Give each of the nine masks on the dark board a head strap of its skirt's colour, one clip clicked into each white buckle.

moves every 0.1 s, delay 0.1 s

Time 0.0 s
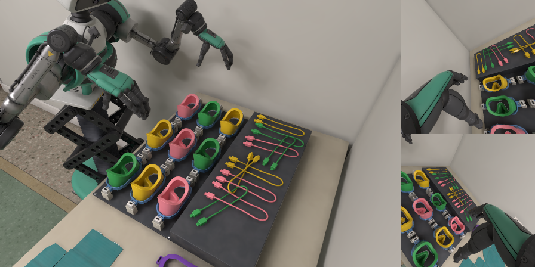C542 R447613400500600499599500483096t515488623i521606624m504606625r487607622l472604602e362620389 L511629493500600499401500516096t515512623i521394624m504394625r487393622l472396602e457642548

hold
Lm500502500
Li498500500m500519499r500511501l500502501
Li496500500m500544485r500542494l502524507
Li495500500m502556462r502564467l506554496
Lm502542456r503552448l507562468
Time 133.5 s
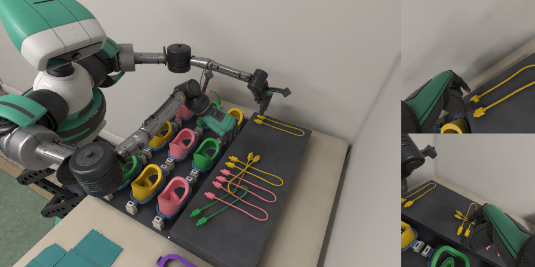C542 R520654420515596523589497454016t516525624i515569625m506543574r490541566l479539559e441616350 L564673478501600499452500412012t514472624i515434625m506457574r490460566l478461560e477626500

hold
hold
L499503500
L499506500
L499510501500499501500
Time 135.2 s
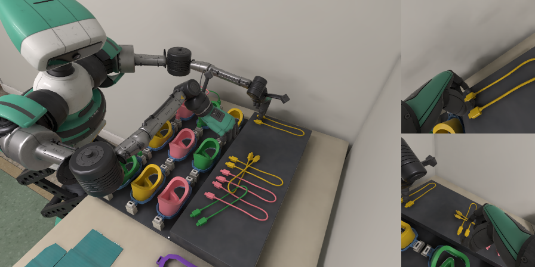C542 R520654420515596523589497454016t516525624i515569625m506543574r490541566l479539559e442616350 L563680478501600500453500412007t515468624i516437626m506457574r490460566l478461560e477630499

Li500505500
Lt500497501i501506500
Lt500499500i501504499
Lt500495498i501508497m500500498r500500499l501500499
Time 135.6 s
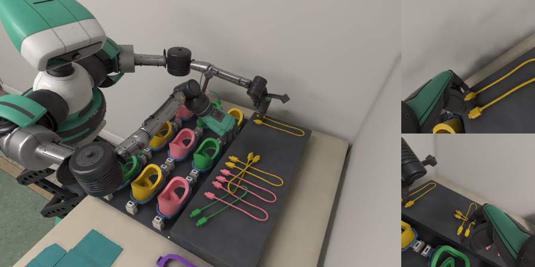C542 R520654420515596523589497454016t516525624i515569625m506543574r490541566l479539559e442616350 L563679478501600500453500412004t515467625i515439626m506457574r490460566l478461560e477629499

Lt501490496i502512495m500500497r500500497l501500497
Lt501489496
L499497499t502488497m500500497r500500497e500495501
L499490499m500500497r500500497l501499497
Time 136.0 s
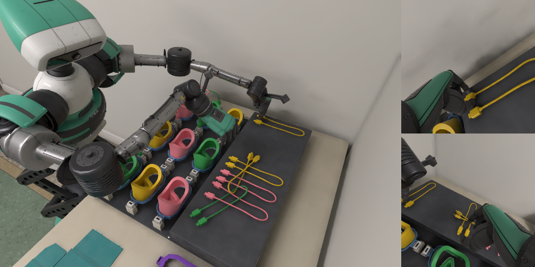C542 R520654420515596523589497454016t516525624i515569625m506543574r490541566l479539559e442616350 L563680478500600499453500412003t515467624i516441625m506456571r490460563l479461557e477629499

L499478500500501499500t501489497m500500497
L498467501502503499500m500500497r500500497
L495453503505506497500m500500497r500499497l500500498
L493442504507509496500
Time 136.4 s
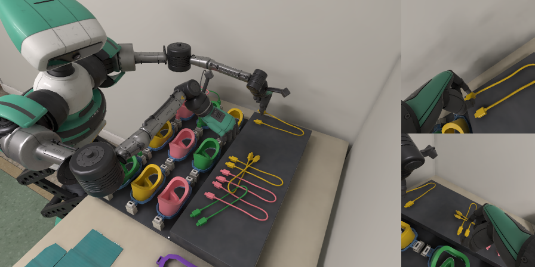C542 R520654420515596523589497454016t516525624i515569625m506543574r490541566l479539559e442616350 L563668478502600502449503414003t515467624i516441625m507456567r490460560l479460554e476624502

L491434507508512494500m500500497r500499497l500500498e494473526
L490432508509513493500e492471526
L489430509510514492500e491472525
L489431508510514492500m500499498r500499499l500499499e490475522
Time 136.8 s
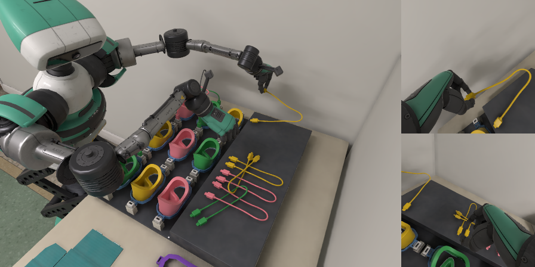C542 R520654420515596523589497454016t516525624i515569625m506543574r490541566l479539559e441616350 L559641482514598513436519425003t515467624i516441625m507456565r490459557l479460552e473613513

L490430508509514492500e489476520
L490430508508513492500e487477519
L489430509508513491500e488479518
L489430508508514490500e487480516
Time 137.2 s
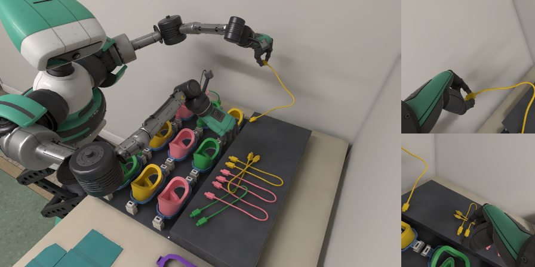C542 R520654420515596523589497454016t516525624i515569625m506543574r490541566l479539559e441616350 L555613486528594521427535442004t515467624i516441625m507455563r490458556l478459551e468604521

L489435506507513490500e487483515
L489443501505511491500e488484511
L489459491503508494500
L489478481502505497500
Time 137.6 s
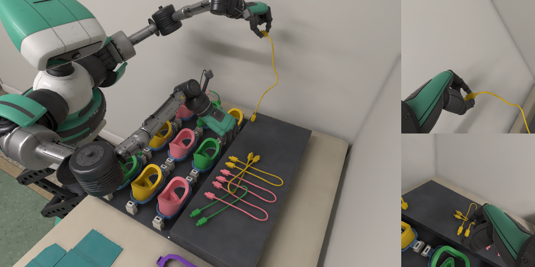C542 R520654420515596523589497454016t516525624i515569625m506543574r490541566l479539559e442616350 L551590486543588523424548456004t515467624i516441625m507455563r490458556l478459551e464597525

L490491472
L489499467
L488502466500500499500t502489496i501510497r499499499l500499499
L488502466
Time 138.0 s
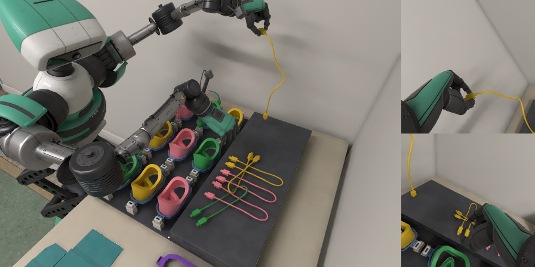C542 R520654420515596523589497454016t516525624i515569625m506543574r490541566l479539559e442616350 L547588474544587523424550459004t515467624i516441625m507455563r490458556l478459551e466596519

L488502466
L489502465e505492477
L489502466
L488501467
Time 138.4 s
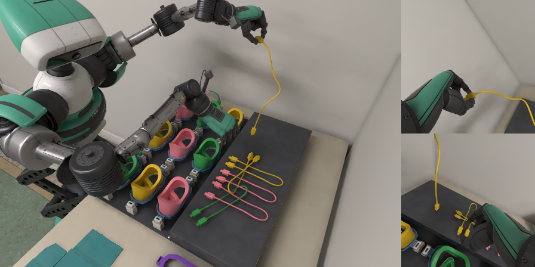C542 R520654420515596523589497454016t516525624i515569625m506543574r490541566l479539559e441616350 L543589461545586523424550458004t515466623i516440625m507455563r489457556l478458550e468593510

R500501500 L489504469
R502503499 L491506474
R509512495 L494511483
R516522491 L496515491
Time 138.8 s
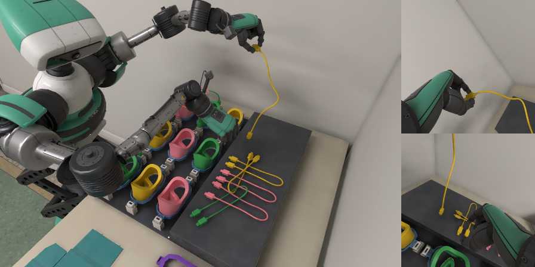C542 R521656419515596523589497454016t516525624i515569625m506543574r490541566l479539559e442617350 L539592450545587523424550459004t515466623i516440625m507455563r489457556l478458550e470593503

R523534487 L499518497
R527538486500501500500 L500518499e501504504
R523534487 L500514500e500503505
R516522491 L499509500
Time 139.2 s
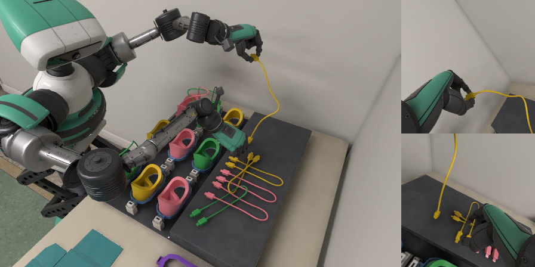C542 R531670414514596522589498454016t516525624i515569625m506543574r490541566l479539559e443624352 L539598449545586523424550459004t515466623i516440625m507455563r489457556l478458550e471595504

R507511495500500500500 L499504501
hold
R500500500
hold
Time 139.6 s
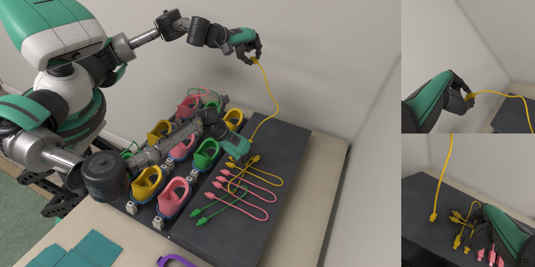C542 R533673413514596522589498454016t516525624i515569625m506543574r490541566l479539559e443625352 L539600449545587523424550458004t515466623i516440625m507455563r489457556l478458550e471596505

hold
hold
R503500506501500502500
R508501513503500504500
R514504523506499506500e510501526
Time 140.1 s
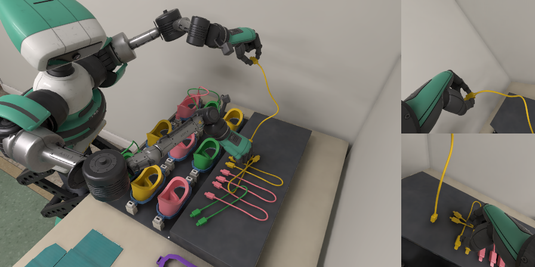C542 R534673415511596524589501454016t516525624i515569625m506543574r490541566l479539559e444626355 L539600449545587523424550458004t515466623i516440625m507455563r489457556l478458550e471596505

R518506529508499507500
R519506532508499508500 L500500500
R518506530508499508500
R515504525506499505500
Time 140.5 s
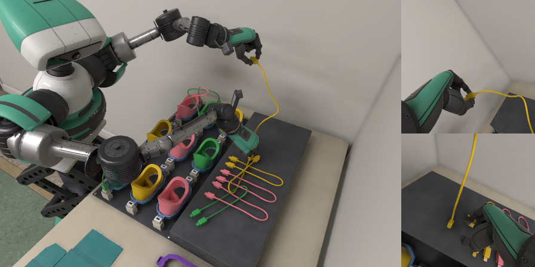C542 R541675427500594534588516456016t516525624i515569625m506543574r490541566l479539559e449627371 L539600449545587523424550458004t515466623i516440625m507455563r489457556l478458550e471596505

R511503520
R508502514501500500500
R505501509
R503501504
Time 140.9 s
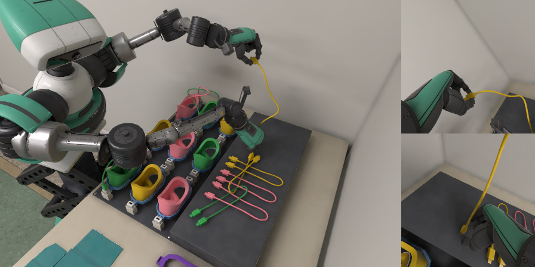C542 R545676434498593537588519457016t516525624i515569625m506543574r490541566l479539559e450628381 L539600449545587523424550458004t515466623i516440625m507455563r489457556l478458550e471596505

hold
hold
hold
Rt499504500i499496500 Lt502489497i502512496
hold
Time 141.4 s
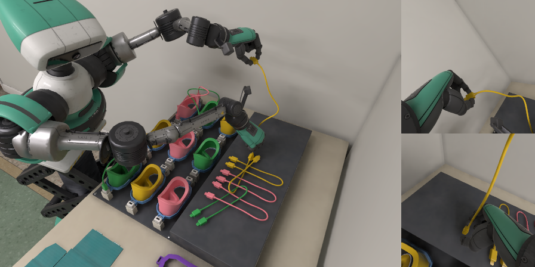C542 R545677434498593537588519457016t516525624i515569625m506543574r490541566l479539559e450628382 L539600449545587523424550458004t515466623i516440625m507455563r489457556l478458550e471596505

Ri500495500 Lt502488497
Rt500503500i501495500
Rt500503500i501495500
Rt500503500i500495500
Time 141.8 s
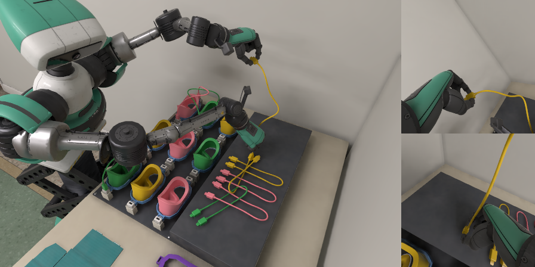C542 R545677434498593537588519457009t515529624i516563625m506543574r490541566l479539559e450628382 L539600449545587523424550458003t515466624i516440625m507455563r489457556l478458550e471596505

Rt500503500i500495500
Rt500503500i500495500
Rt500501500i500498499
Rt500506499i501494498m500500499r500500499l500500499
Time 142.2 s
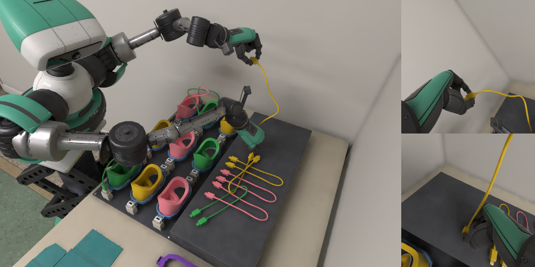C542 R545677434498593537588519457005t515531624i516559626m506543574r490541566l479539559e450628382 L539600449545587523424550458003t515466624i516440625m507455563r489457556l478458550e471596505

Rt501511497i502490496m500500497r500500497l501500497
Rt501513496i502488496
R499496499t501513496i502487496m500500497r500500497
R498491497m500500497r500500497l501500498
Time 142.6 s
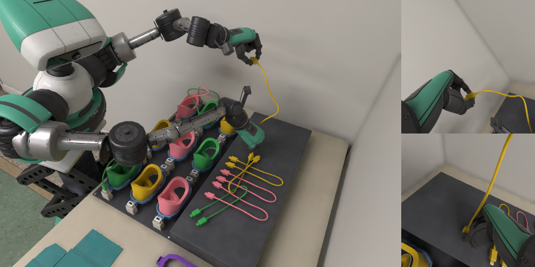C542 R545677434498593537588519457004t515532624i516558625m506543571r490540563l479539557e450628382 L539600449545587523424550458003t515466624i516440625m507455563r489457556l478458550e471596505

R494484491m500500497l500500498 L500503503500502501500
R488478483499500499500t502512496m500500497r500500497l500500498 L501509508500506503500
R480477475498501498500m500500497r500500497l500500498e494488455 L504519517499513507500
R474480469497501497500 L506530526499520511500
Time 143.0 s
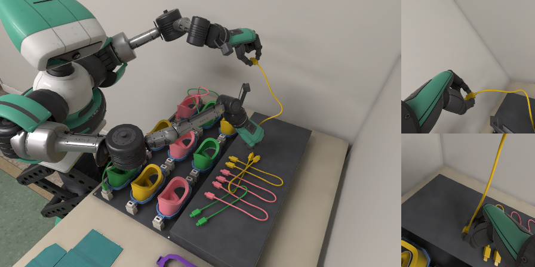C542 R542670430500593536588517456004t515532624i516558626m506544568r490540560l479539554e449625371 L539602451543588520421548463003t516466624i516440625m507455563r489457556l478458550e470599511

R470487467496502497500m500500497r500501497l500501498 L508540535500525514500
R469491467495502496500 L509547539502529516500
R472495475495501496500 L508551540503529516500
R477498487495501496500m500501498r500501499l500501499 L506553537504528515500e476524542
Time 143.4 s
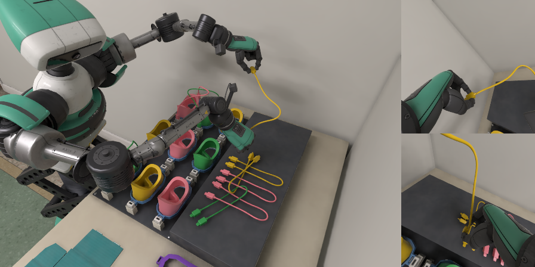C542 R531665417506595531588510453004t515532624i516558626m506544565r490541557l479540552e443623352 L542619464531595509405531494003t516466624i516440625m507455563r489457556l478458550e464610532

R486500505496501497500 L502555534505524513500e477520534
R495503522496501498500e507496514 L499557531505521511500e479518527
R503505536497501498500r499501499l500501499e513496529 L496560528505518509500e481518522
R508504544497501498500 L494560526505516508500e482516519
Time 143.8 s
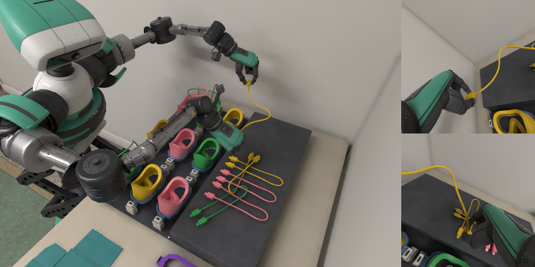C542 R526666420511596526588503452004t515532624i516558626m507545563r490542557l478541551e444622355 L542641477517598508405514527003t516466624i516440625m507455563r489457556l478458550e455618543

R509504547497501498500 L492559522505515507500e486514514
R510503547 L492554518505513505500e488512511
R510501539499500498500 L494542513504510504500
R508500528499500498500 L495529509502507503500
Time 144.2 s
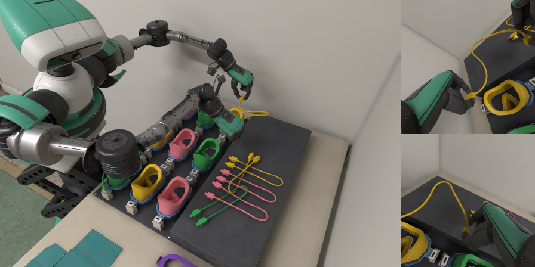C542 R530667438513597522587500451004t515532624i516558626m507545563r490542556l478542551e449622373 L540664486511599513411504546003t516466624i516440625m507455563r489457556l478458550e450622548

R504500516 L497516504501504502500
L498506501
hold
R500500499
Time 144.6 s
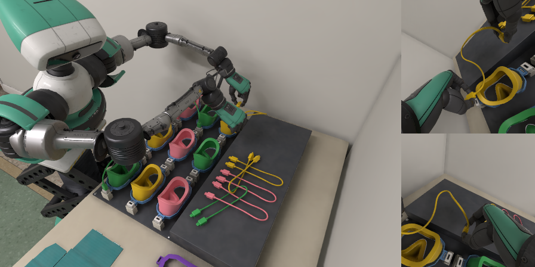C542 R532667444515597521587498451004t515532624i516558626m507545563r490542556l478542551e450622378 L539670487509599514414501550003t516466624i516440625m507455563r489457556l478458550e450623548

hold
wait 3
L500499500
Lt500488496
hold
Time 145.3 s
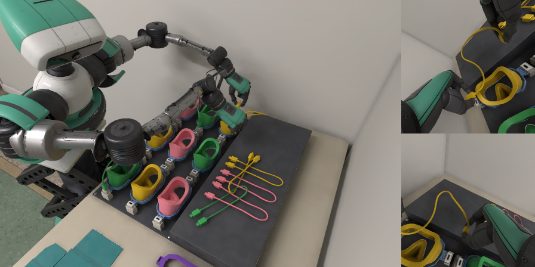C542 R532667444515597521587498451004t515532624i516558626m507545563r490542556l478542551e450622378 L539670487509599514413501550003t516466624i516440625m507455563r489457556l478458550e450623548

hold
L501502500t500491497i502510497
L502505500501500499500t500492498i501508498
L501508500t500494498i501507498l501500501
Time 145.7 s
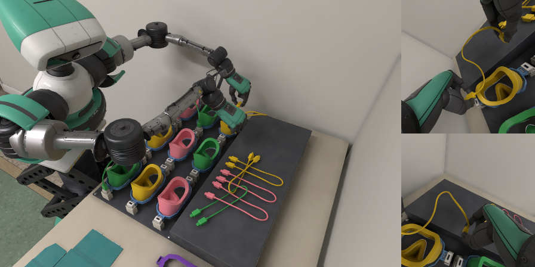C542 R532667444515597521587498451004t515532624i516558626m507545563r490542556l478542551e450622378 L539671487509599514413501550004t516466624i516440626m507455563r489457556l478458550e450624548

L500510500i501506498r500500501
L500510500t500495498m500500501l501501502
L499510499t500495499i501505499m500500502r500501502
L498509496t500496499
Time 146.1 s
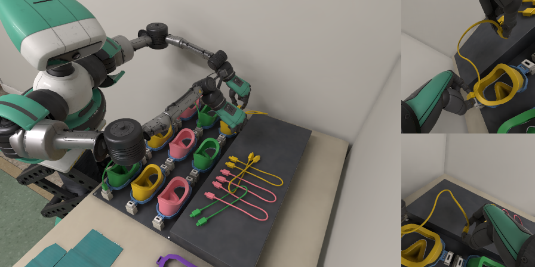C542 R532667444515597521587498451004t515532624i516558626m507545563r490542556l478542551e450622378 L539675487510598515413501550004t514467624i516440625m507455564r490458557l478459552e450625548

L497509495t501496499m500501502r500501502l500501501
L497506495m500501502l500501501
L497504496i500506498l501500501
Lr500500501l501500501
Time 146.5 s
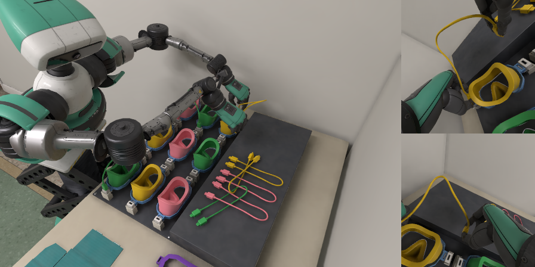C542 R532667444515597521587498451004t515532624i516558626m507545563r490542556l478542551e450622378 L539677486510598515413501550004t514467624i516440626m507456566r490459559l478460553e450625548

Lm500500501
hold
Ll500500501
hold
L499500498t502493498i501509497
Lt502488497i502513496m500500499r500500499l501500499
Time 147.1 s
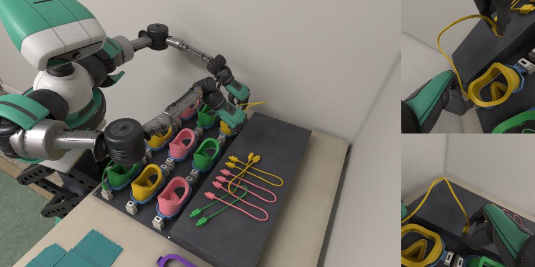C542 R532667444515597521587498451004t515532624i516558626m507545563r490542556l478542551e450622378 L539678486510598515413501550004t514467624i516440625m507456567r490458560l478460555e450625548

L500499500i502514496m500499498r500499498l501499498
L502497504m500500497r500499497
R497501501 L505496509497500502500t502488496m500499497l500499498
R493504504500501500500 L508495514491500505500t502487496i502514495r500499498
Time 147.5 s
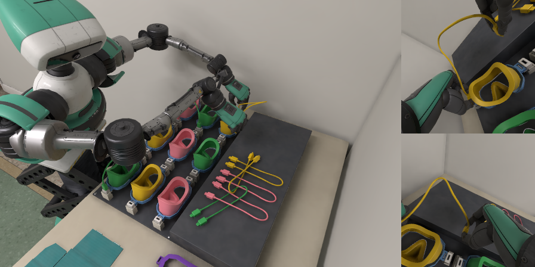C542 R532667444515597521587498451004t515532624i516558626m507545563r490542556l478542551e450622377 L539677487509599513413501550004t514467624i516441626m507456564r490458557l479459552e450625548

R488508508 L510495518484500509500
R483511511499501500500 L511496520479500511500
R480513512 L510497517480500510500
R479513513 L506497510487500506500
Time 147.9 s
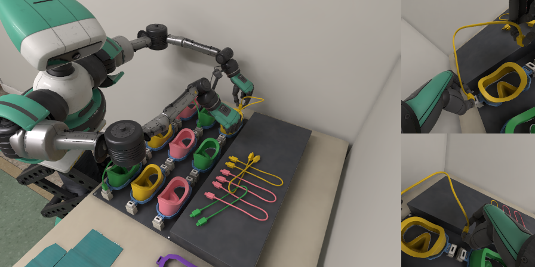C542 R526672448515597521586497450004t515532624i516558626m507545563r490542556l478542551e450624378 L543676494496599489413502550004t514467624i516441626m507455563r490457556l478458552e449626549

R481512512500501501500 L502498503494500503500
R485510509
R490506505 L500500500
R496503502
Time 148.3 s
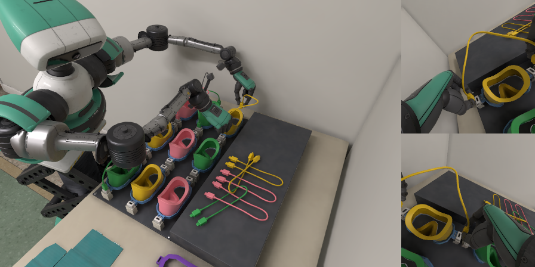C542 R520676451515597520586498449004t515532624i516558626m507545563r490542556l478542551e450626379 L544675494493598484413502550004t514467624i516441626m507455563r490457556l478458552e450627548

hold
hold
hold
R500501501 L498501499500498498500
R501503503499501499500 L497502497500497496500
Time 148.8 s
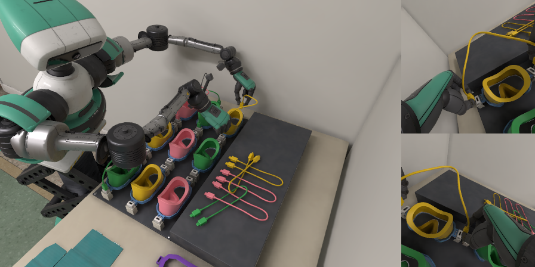C542 R520676452515597520586498449004t515532624i516558626m507545563r490542556l478542551e450626379 L544675494494599484413503549004t514467624i516441626m507455563r490457556l478458552e449627549

R502505504 L496504496500497495500
R502506505 L497505496500498496500
R501507503 L498506497
R500506501e499510501 L499506498
